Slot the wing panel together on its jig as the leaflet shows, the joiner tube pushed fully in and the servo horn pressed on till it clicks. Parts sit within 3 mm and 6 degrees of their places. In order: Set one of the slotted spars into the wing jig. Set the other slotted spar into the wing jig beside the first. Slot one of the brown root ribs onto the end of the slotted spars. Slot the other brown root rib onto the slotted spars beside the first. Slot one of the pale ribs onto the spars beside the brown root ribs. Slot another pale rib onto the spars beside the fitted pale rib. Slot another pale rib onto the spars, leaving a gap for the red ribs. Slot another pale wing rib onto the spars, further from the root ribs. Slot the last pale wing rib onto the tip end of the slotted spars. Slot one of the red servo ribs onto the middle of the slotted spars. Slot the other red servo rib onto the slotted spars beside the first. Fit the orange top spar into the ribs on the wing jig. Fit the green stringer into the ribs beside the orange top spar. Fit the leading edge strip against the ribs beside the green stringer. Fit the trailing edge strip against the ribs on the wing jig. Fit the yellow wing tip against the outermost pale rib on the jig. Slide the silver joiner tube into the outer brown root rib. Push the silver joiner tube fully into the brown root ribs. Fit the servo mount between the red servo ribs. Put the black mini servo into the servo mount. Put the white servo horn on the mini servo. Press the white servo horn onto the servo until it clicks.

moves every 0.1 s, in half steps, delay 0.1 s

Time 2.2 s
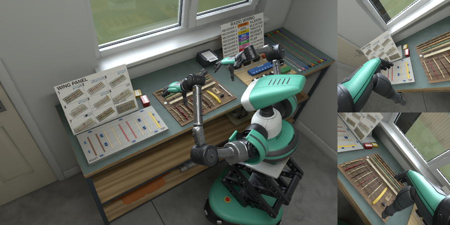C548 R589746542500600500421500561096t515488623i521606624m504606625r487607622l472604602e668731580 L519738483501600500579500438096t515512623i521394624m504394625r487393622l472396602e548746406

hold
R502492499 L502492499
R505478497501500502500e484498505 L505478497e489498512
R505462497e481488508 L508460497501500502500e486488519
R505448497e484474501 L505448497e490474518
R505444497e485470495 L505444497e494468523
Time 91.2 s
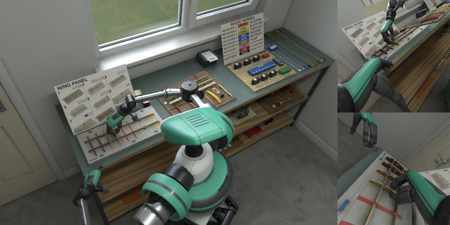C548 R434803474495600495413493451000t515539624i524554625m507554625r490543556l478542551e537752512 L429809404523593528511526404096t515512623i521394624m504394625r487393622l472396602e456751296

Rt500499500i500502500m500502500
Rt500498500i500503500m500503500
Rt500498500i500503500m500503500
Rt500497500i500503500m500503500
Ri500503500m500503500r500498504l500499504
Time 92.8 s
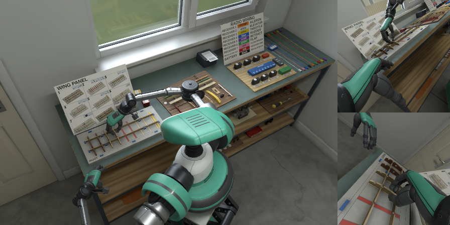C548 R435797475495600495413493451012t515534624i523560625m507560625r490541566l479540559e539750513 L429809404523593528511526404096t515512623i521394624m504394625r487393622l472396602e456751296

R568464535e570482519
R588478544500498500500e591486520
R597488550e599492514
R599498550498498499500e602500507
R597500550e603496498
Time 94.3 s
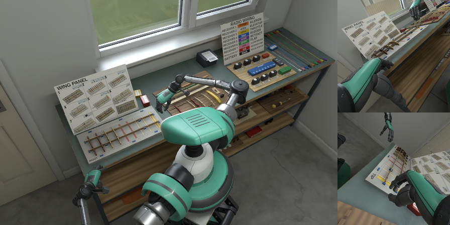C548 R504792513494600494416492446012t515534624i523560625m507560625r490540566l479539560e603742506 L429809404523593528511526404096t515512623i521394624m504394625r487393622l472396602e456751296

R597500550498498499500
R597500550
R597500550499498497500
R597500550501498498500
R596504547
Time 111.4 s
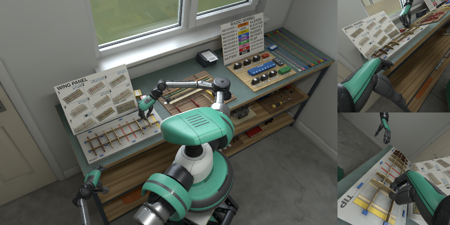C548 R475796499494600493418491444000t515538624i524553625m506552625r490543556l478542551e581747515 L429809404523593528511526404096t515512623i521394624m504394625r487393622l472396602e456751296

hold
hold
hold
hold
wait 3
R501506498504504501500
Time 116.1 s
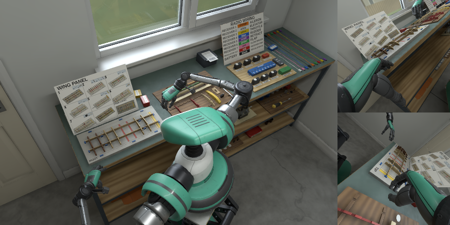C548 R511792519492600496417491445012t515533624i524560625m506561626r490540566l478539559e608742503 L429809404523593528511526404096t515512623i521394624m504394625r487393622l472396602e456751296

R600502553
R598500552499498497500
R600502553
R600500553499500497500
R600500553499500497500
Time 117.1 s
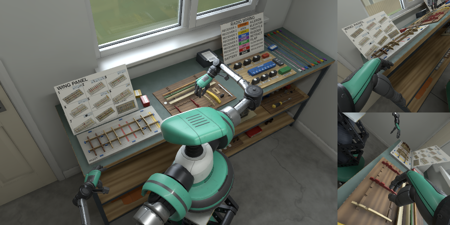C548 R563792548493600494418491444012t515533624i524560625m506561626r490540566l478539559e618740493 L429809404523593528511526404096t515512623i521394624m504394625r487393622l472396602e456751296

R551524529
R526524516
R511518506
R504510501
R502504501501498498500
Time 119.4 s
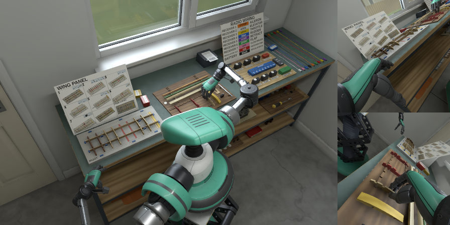C548 R573805554494600494418492443000t515539625i524554625m506554626r490540565l479539559e615741497 L429809404523593528511526404096t515512623i521394624m504394625r487393622l472396602e456751296

R500478500t502516494i498492497m499491496r500500497
R500460500r500500497l501501498
R500460500t502515495l501501498
R498470499i499492497m500492496r500500497l500500498
R498484499l500500498
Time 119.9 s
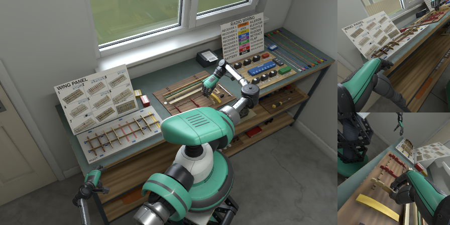C548 R573799554494600494418492443000t515539624i523554625m506553626r491540561l479540555e616741496 L429809404523593528511526404096t515512623i521394624m504394625r487393622l472396602e456751296

Rr500501497l500500498
hold
hold
R481490489t501516494r499501498l500501499e506508494
R455482478e511506487
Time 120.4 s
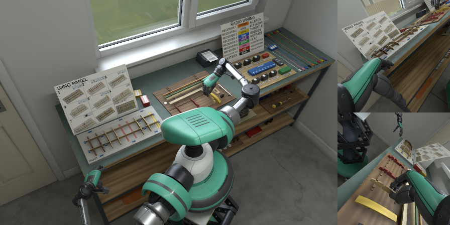C548 R573797554494600494418492443000t515539624i524554625m507553626r491541558l479540552e616740496 L429809404523593528511526404096t515512623i521394624m504394625r487393622l472396602e456751296

R430484464
R414492455
R403498450499502502500r500502499l500501499
R401498450
R403500450
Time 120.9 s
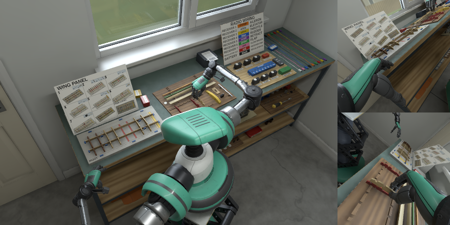C548 R550794541494600494418492444000t515539624i524554625m507553626r490543556l478542551e618741494 L429809404523593528511526404096t515512623i521394624m504394625r487393622l472396602e456751296

R404500449
R402500448501500503500
R401498450
R403498450
R403498450
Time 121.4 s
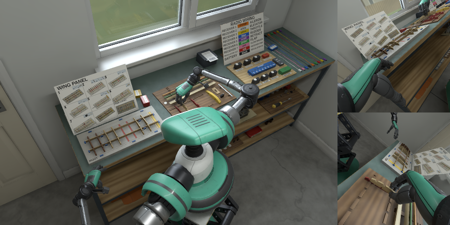C548 R527794529494600494418492444000t515539624i524554625m507553626r490543555l478542551e615741497 L429809404523593528511526404096t515512623i521394624m504394625r487393622l472396602e456751296

R404500449
R404500449
R403500450
R403500450
R407500452
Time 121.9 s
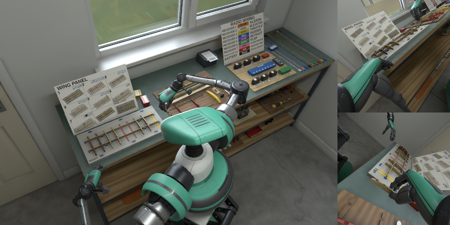C548 R502794515494600494418492444000t515539624i524554625m507553626r490543555l478542551e603743506 L429809404523593528511526404096t515512623i521394624m504394625r487393622l472396602e456751296

R416504455501502503500
R439508468
R462508480
R481508489
R491506495
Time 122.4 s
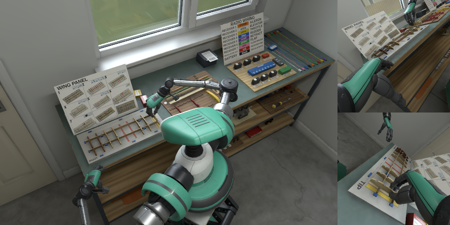C548 R486796505494600495417492444000t515539624i524554625m507553626r490543555l478542551e591746512 L429809404523593528511526404096t515512623i521394624m504394625r487393622l472396602e456751296

hold
R500500500
hold
R500500500
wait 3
R500508500500502500500
R500516500499502502500
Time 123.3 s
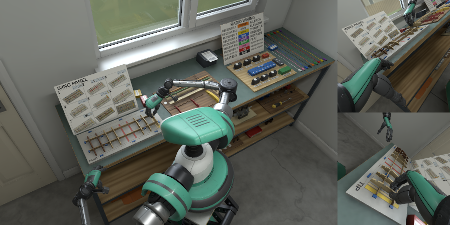C548 R485797505493600495417492445000t515539624i524554625m507553626r490543555l478542551e590746513 L429809404523593528511526404096t515512623i521394624m504394625r487393622l472396602e456751296

R502520501499502502500
R502520501
R500518500
R500514500
R500510500
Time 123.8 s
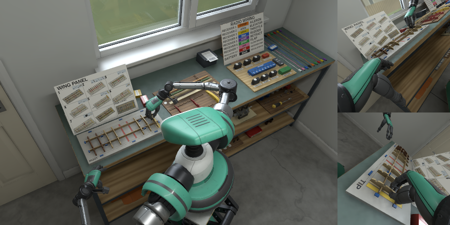C548 R485802505492600495417491446000t515539624i524554625m507553626r490543555l478542551e590747513 L429809404523593528511526404096t515512623i521394624m504394625r487393622l472396602e456751296

hold
hold
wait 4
Rt500508498i499496499m499496498
Rt500499500i500499500m500499500
Ri500501500m500501500
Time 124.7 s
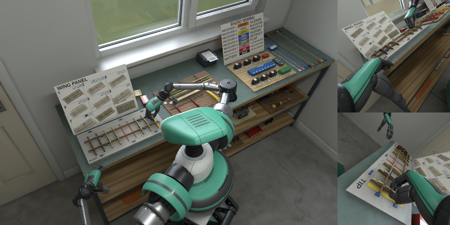C548 R485803505492600495417491446000t515539624i524554626m506553626r490543555l478542551e590747513 L429809404523593528511526404096t515512623i521394624m504394625r487393622l472396602e456751296

Rt500499500i500502500m500502500
Rt500499500i500503500m500503500
Rt500498500i500503500m500503500
Rt500495500i500504500m500506500r500498504l500498503
Rt500497500m500504500
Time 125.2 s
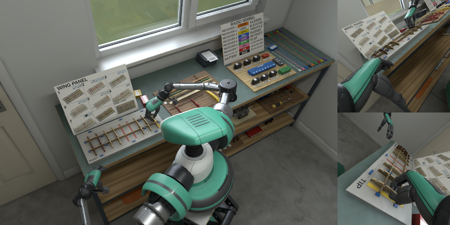C548 R485803505492600495417491446006t515536625i524557626m507557626r490543556l478542551e590747513 L429809404523593528511526404096t515512623i521394624m504394625r487393622l472396602e456751296

Rr500498507l501498506
Rr500500504l500500504
Rr500500503l501500502
Rr500500502l500500502
Rr500500502
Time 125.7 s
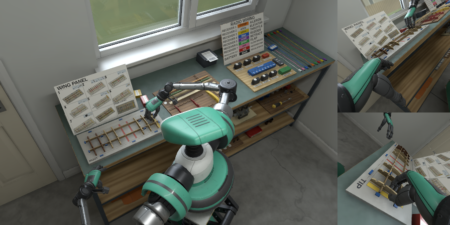C548 R485803505492600495417491446012t515533625i524560626m507560626r490541564l478540558e590747513 L429809404523593528511526404096t515512623i521394624m504394625r487393622l472396602e456751296

Rr500500502
R500494500r500500502l500500501
R500484500l501500501
R506472502r500499501
R517460506r500499501
R539456516l500499501
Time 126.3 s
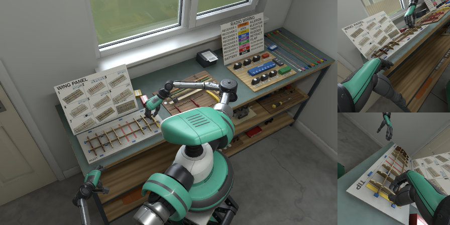C548 R486799505492600495417491446012t515533625i524560626m507560626r490541566l479540559e590746512 L429809404523593528511526404096t515512623i521394624m504394625r487393622l472396602e456751296

R567462526501498498500
R588478534499498497500
R595490536e562486463
R597498539499498497500e561494460
R597500539
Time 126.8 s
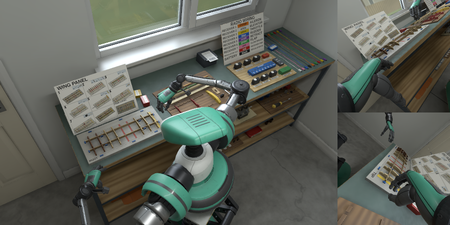C548 R505792513493600494417491445012t515534625i524560626m507560626r490540566l478539560e604742506 L429809404523593528511526404096t515512623i521394624m504394625r487393622l472396602e456751296

R593504536499498497500
R590514534
R571520527
R545522518
R522520510
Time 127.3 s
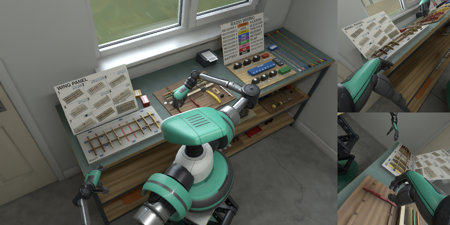C548 R527796523494600494418491444012t515534625i524560626m507560626r490540566l478539560e616741496 L429809404523593528511526404096t515512623i521394624m504394625r487393622l472396602e456751296

R509514503
R504508501
hold
hold
hold
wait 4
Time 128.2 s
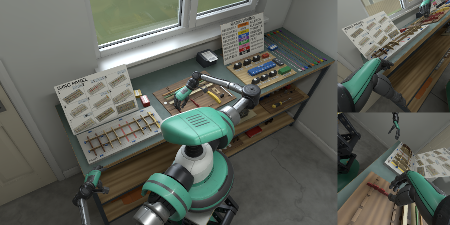C548 R528798524494600494418492444012t515534625i524560626m507560626r490540566l478539560e616741495 L429809404523593528511526404096t515512623i521394624m504394625r487393622l472396602e456751296

R500520500500498500500
R498538499501496498500
R501540498
R500530500
R500516500
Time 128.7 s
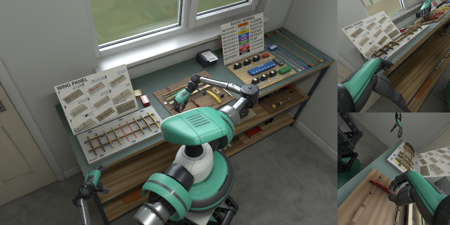C548 R528804524495600494418493443012t515534625i524560626m507560626r490540566l478539560e615741497 L429809404523593528511526404096t515512623i521394624m504394625r487393622l472396602e456751296

hold
hold
Rt500504500i500496500m500496500
Rt500506500i500494500m500494500
Rt500506500i500494500m500493500
Rt500506499i500494499m500493499
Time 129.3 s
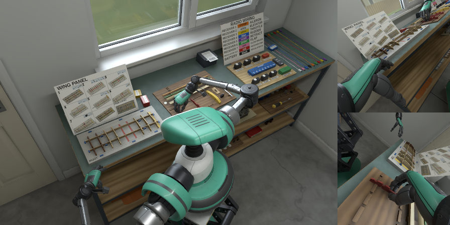C548 R528806523495600494418493443004t515537625i524556626m507556626r490540566l478539560e615741497 L429809404523593528511526404096t515512623i521394624m504394625r487393622l472396602e456751296

Rt500503499i499498499m500498499
Rt501509496i499496498m499496497r500500498l500501499
Rt502515494i498494497m499494496r500500497l501500497
Rt502517494i498492497m499493496l501501497
R502496501t502515494r500500497
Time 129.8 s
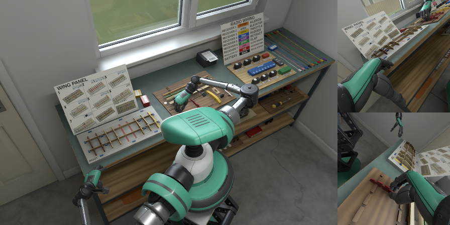C548 R528806523495600494418493443000t515539624i524554625m506554625r490540565l478539559e615741497 L429809404523593528511526404096t515512623i521394624m504394625r487393622l472396602e456751296

R500478500r500500497l501501497
R500460500
R501460498r500500497
R500470500r500500497l500500498
R500484500
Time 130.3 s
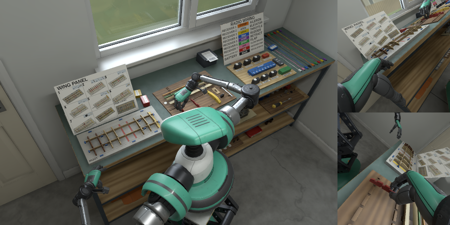C548 R528799523495600494418493443000t515540624i524554625m506554625r490540560l479540554e616740496 L429809404523593528511526404096t515512623i521394624m504394625r487393622l472396602e456751296

hold
Rt502515495r500501498l500501498
hold
R496498499
R476490489r499501499l500501499
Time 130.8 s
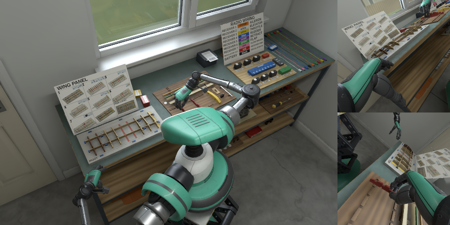C548 R528798524495600494418493443000t515540624i524554625m506554625r491541557l479541552e616740496 L429809404523593528511526404096t515512623i521394624m504394625r487393622l472396602e456751296

R452484479498502499500
R425486465
R405492456499502502500r500502499
R397498450499502502500
R394498452
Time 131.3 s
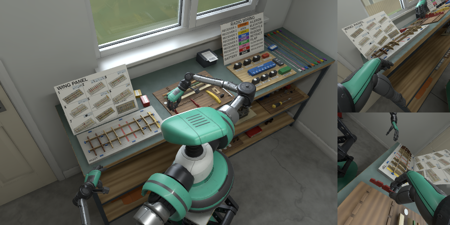C548 R514795516495600493418492443000t515540624i524554625m506554625r490542556l478542551e610741501 L429809404523593528511526404096t515512623i521394624m504394625r487393622l472396602e456751296

R394500452498502499500
R396498452497504501500
R397500450
R397498450499504502500e413512535
R396498452e406510530
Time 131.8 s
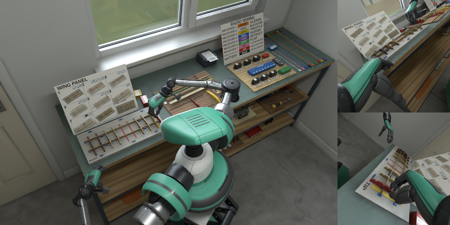C548 R487795503496600492417492445000t515540624i524554625m506554625r490543556l478542551e591746512 L429809404523593528511526404096t515512623i521394624m504394625r487393622l472396602e456751296

R396498452e402508524
R397502450500502500500e402506518
R396500452500504500500
R399500455
R407504458499502502500
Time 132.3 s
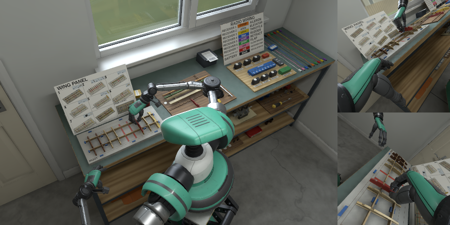C548 R458795488497600491415493447000t515540624i524554625m506554625r490543556l478542551e559748517 L429809404523593528511526404096t515512623i521394624m504394625r487393622l472396602e456751296

R429508466499502502500
R454510479
R477510492
R491508497
hold
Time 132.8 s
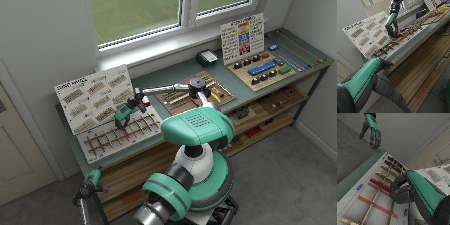C548 R444797481496600491415492448000t515540624i524554625m506554625r490543556l478542551e548750515 L429809404523593528511526404096t515512623i521394624m504394625r487393622l472396602e456751296

hold
hold
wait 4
R500508500502502501500
R499516502
R499520502503502499500e498498499
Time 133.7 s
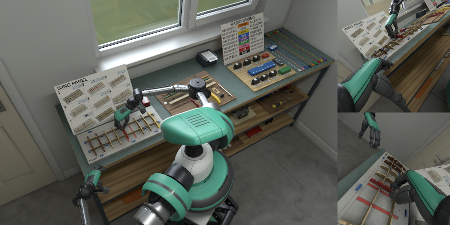C548 R444799481495600492414492449000t515540624i524554625m506554625r490543556l478542551e548750515 L429809404523593528511526404096t515512623i521394624m504394625r487393622l472396602e456751296

R500520500
R500518500t501515495
R503516499
R500508500
hold
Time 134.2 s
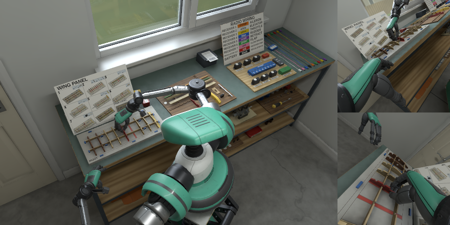C548 R444803481496600493414493449000t514540624i524554625m506554625r490543556l478542551e548751515 L429809404523593528511526404096t515512623i521394624m504394625r487393622l472396602e456751296

R500500500
hold
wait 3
Rt500507498i499496499m500497499
Rt500499500i500499500m500499500
Ri500501500m500501500
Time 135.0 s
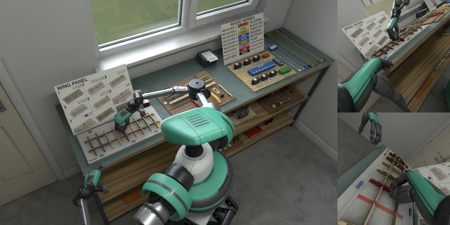C548 R444803481496600493414493449000t514539624i524554626m507554626r490543556l478542551e548751515 L429809404523593528511526404096t515512623i521394624m504394625r487393622l472396602e456751296

Rt500499500i500502500m500502500
Rt500499500i500503500m500503500
Rt500498500i500503500m500503500
Rt500495500i500504500m500504500r500499504l500499503
Rt501496500
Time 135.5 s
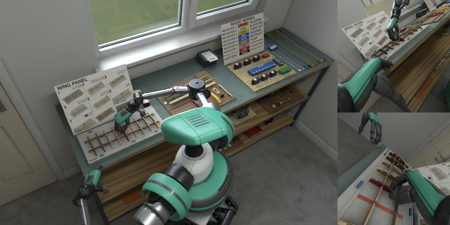C548 R444804481496600493414493450006t514537625i524557626m507558626r490543556l478542551e548751515 L429809404523593528511526404096t515512623i521394624m504394625r487393622l472396602e456751296

Rr500498507l501498506
Rl500499503
Rr500500504l500500503
Rr500500502l500500502
Rr500500502
hold
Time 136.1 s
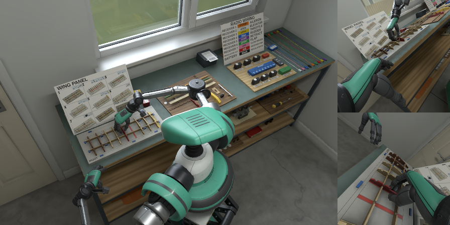C548 R444804481496600493414493449012t515534625i524560626m507560626r490541564l478540558e548751515 L429809404523593528511526404096t515512623i521394624m504394625r487393622l472396602e456751296

R500494500r500500502l500500501
R500484500r500499501
R508470503
R518454509l501499501
R541450521
